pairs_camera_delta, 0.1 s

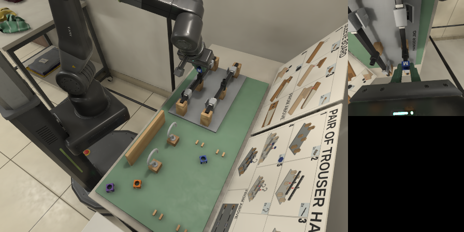R 100 -183 777, 29 19 94, -86 -37 34, 20. Base. Camera 630, -5 -62 -78

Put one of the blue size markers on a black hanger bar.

position x=+0 y=+2 z=+3 grip=-19 | base forward=+0 left=+0 turn_left=+0.0
